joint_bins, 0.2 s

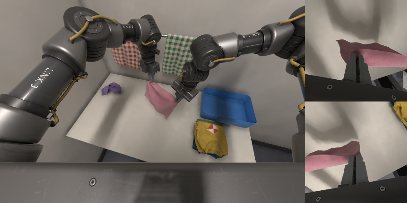R joints 101 24 -108 120 -68 -4 50, 463 -134 272, 10 10 -99, -71 -69 -14, 3. L joints 99 -9 -121 50 -67 35 -73, 608 7 272, -10 -10 -99, -71 -69 14, 4. Torso joints 855. Base. Head 0 56. Camera 121 0 758, 56 0 -83, 0 -100 0

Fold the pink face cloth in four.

130 127 124 121 132 131 122 0 127 122 119 113 129 139 121 3 128 119 128 128 128 128
